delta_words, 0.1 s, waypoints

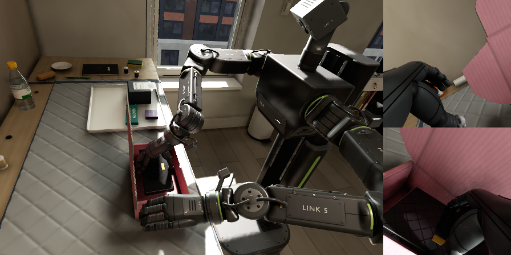R -44 560 500, 1 100 -5, -96 0 -27, 81, tips 13 -12 103, 17 90 104, 3 89 106, -11 89 102, -24 83 89. L -15 456 276, -55 82 14, 82 51 24, 53, tips 12 -6 105, 18 -72 105, 3 -72 105, -10 -73 102, -23 -74 92. Base. Camera 644, 8 60 79, 99 -13 0

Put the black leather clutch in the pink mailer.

R left 1 down 47 tipnear 2 tipright 1 close 8t497509501i499495502m500492500r500496501l500500500 L right 0 tipaway 0 close 1t500500500i500500500m500500500r500500500 B500500500
